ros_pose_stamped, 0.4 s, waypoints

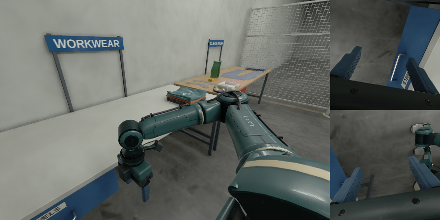R 384 -225 933, -1 0 -100, -100 -3 1, 80. L 400 231 894, 44 2 -90, 90 1 44, 80. Base. Head -45 25. Camera 95 -65 1360, 64 -64 -42, -71 -71 0
right_pose: {position: {x: 0.3844, y: -0.2255, z: 0.9329}, orientation: {x: 0.717, y: -0.697, z: -0.002, w: 0.002}}
right_gripper: {position: 0.0799}
left_pose: {position: {x: 0.3998, y: 0.2310, z: 0.8935}, orientation: {x: 0.686, y: 0.692, z: 0.164, w: 0.154}}
left_gripper: {position: 0.0795}
base: {forward: 0.0000, left: 0.0000, turn_left: 0.000}
head: {pan: -0.784, tilt: 0.435}

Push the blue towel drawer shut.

finished: true
